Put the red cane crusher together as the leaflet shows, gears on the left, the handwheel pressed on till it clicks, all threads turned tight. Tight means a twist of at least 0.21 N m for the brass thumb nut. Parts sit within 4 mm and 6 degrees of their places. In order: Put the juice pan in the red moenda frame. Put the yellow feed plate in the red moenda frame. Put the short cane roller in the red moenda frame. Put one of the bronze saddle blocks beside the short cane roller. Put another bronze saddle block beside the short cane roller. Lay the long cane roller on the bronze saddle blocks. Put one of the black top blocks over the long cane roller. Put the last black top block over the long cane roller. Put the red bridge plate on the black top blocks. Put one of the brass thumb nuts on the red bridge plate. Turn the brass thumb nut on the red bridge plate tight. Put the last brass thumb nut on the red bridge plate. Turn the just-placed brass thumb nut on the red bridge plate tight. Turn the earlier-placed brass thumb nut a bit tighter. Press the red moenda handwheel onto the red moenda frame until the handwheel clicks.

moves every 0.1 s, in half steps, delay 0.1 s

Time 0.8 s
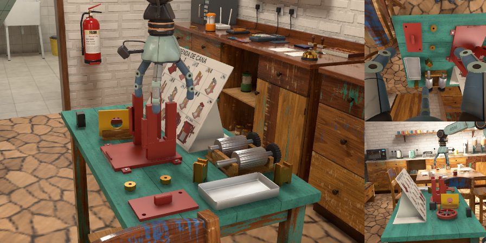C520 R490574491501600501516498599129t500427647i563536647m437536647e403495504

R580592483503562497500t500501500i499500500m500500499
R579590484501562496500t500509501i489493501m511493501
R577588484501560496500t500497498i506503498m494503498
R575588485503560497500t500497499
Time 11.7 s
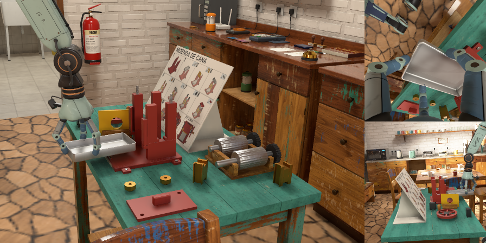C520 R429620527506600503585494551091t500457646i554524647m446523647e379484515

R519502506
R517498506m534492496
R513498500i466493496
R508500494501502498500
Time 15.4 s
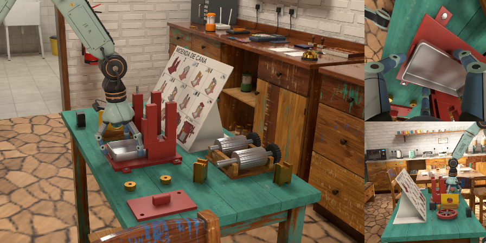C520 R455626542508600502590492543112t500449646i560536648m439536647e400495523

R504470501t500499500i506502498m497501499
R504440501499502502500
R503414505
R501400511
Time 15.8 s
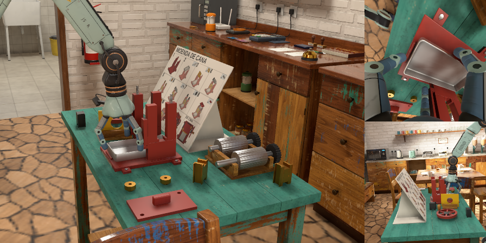C520 R455618542507600502590493543115t500448646i564535647m437535647e393491521

R499392516
R497386522
R496390524499496502500
R495392528499490504500i498499501m500501500
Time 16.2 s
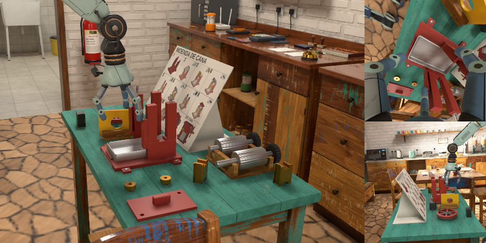C520 R455594546507600502590493543117t500448646i565537646m436536647e381485517

R490398543499488504500
R489424545499490504500i498499501
R494464525499494502500i499500500
Rt500501500
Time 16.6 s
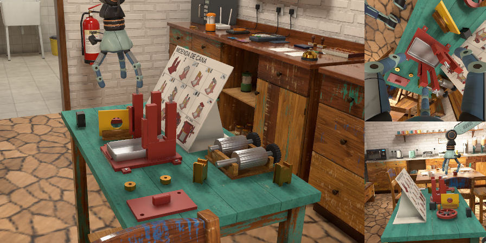C520 R453575554505600501587495550116t500448646i563536647m436536647e376483516

hold
R499500502500500500500
R490490537499494502500
R478478585499488504500
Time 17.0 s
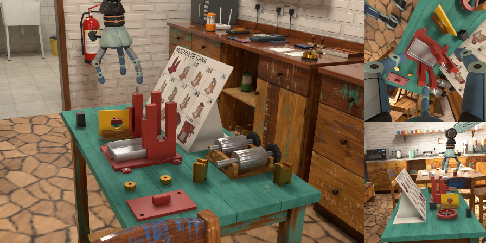C520 R452575555505600501586495550115t500448646i563536647m436536647e377483517

R473500605499486504500
R476540595501486504500
R482570572501486504500
R488588549501488503500
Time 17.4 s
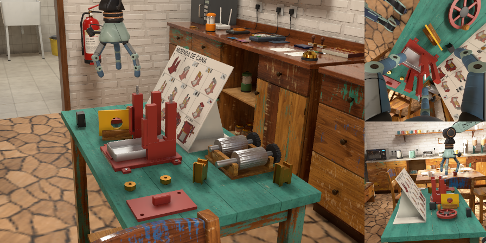C520 R447578576502600500581498559115t500448646i563536647m436536647e383487525

R492588531501490503500
R495576521501492503500
R496560513501492503500
R497546508500494500500
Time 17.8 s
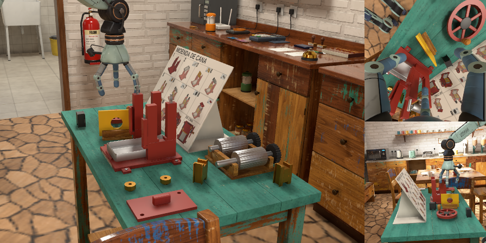C520 R445596582500600500576500565115t500448646i563536647m436536647e389492532

R499528504
hold
hold
R501500498i497498500m504498500
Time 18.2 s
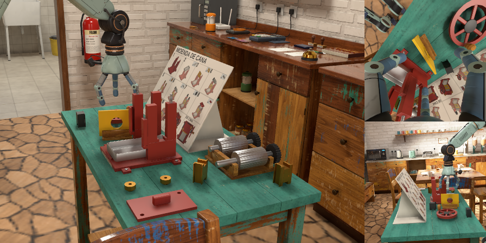C520 R445601583500600500575500566115t500448646i563536647m436536647e390493533

Rt500516500i486492503m514492503
Rt500515501m514492503
Rt500514501i486492502m514492502
Rt500514500i486492501m514492501
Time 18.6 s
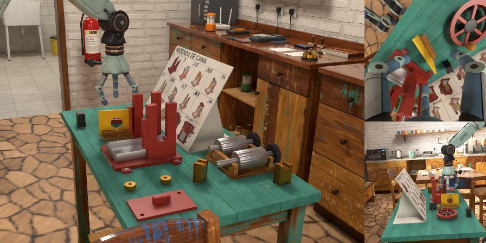C520 R445601583500600500575500566092t500460646i553531649m447530649e390493533

Rt500513499i486492500m514492500
Rt500508500i486492499m514492499
Rt500503500i487492498m514493498
Ri487493498m513493498
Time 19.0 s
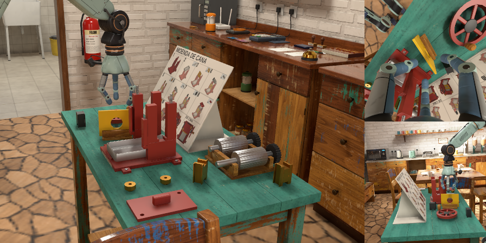C520 R445601583500600500575500566057t500475646i536521649m463521649e390493533

Ri489494498m511494498
hold
hold
R500514500
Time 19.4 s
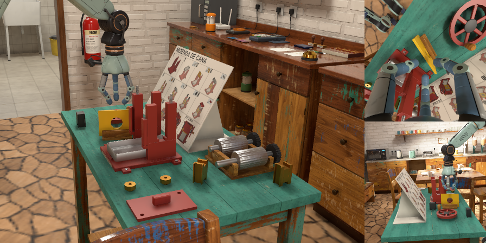C520 R445601583500600500575500566035t500475647i522513647m478513647e390493533

R499528502
R499532502500498500500
R497530501
R498528499
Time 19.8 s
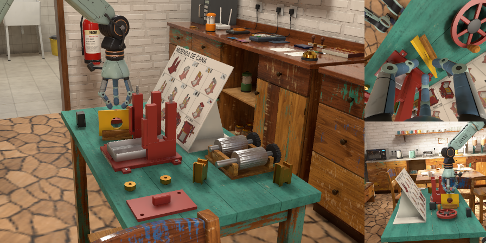C520 R445606583500600500574500567034t500475647i522513647m478513647e392494534

R500524500
R500520500
R500516500
hold
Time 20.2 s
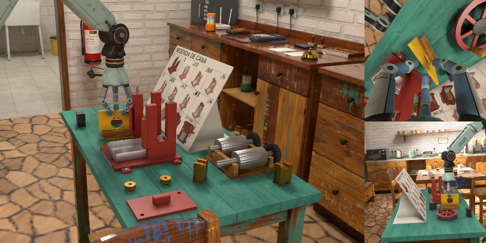C520 R445611583500600500574500567034t500475647i522513647m478513647e394496536

R500502500
hold
hold
Rt500505500i495497500m505497500
hold
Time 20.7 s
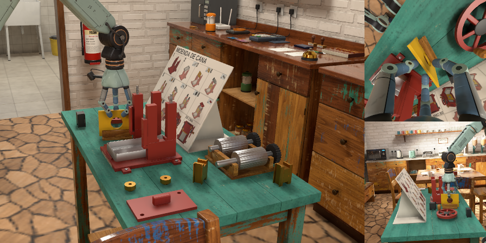C520 R445612583500600500574500567031t500477647i521512647m479512647e395496536

Rt500505500i495497500m505497500
Rt500505500i495497500m505497500
Rt500505500i495497500m505497500
Rt500505500i495497500m505497500
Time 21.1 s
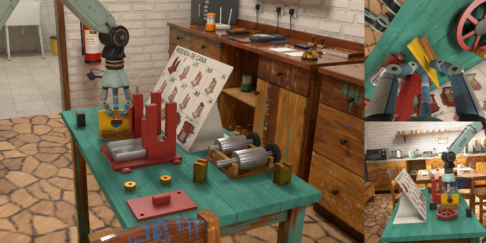C520 R445612583500600500574500567017t500484647i514509647m486509647e395496536

Rt500505500i495497500m505497500
Rt500505500i495497500m505497500
Rt500505500i499499500m505497500
Rt500506500m501500499
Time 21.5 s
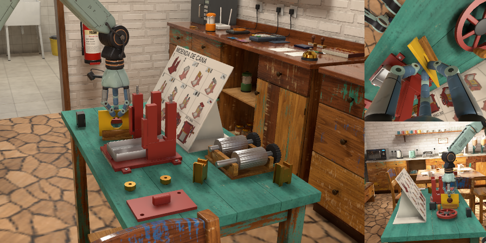C520 R445612583500600500574500567008t500489647i512507648m490505648e394496536

Rt500506500
Rt500502499i495497498m503499499
Rt500508494i485491492m513493493
Rt500516489i476486484m522487485
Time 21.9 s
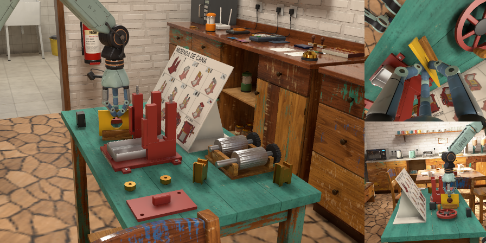C520 R445612583500600500574500567003t500492647i512507648m493504646e394496536

Rt500521486i471483478m526486480
Rt500519488
Rt500519488m524487481
R500494500
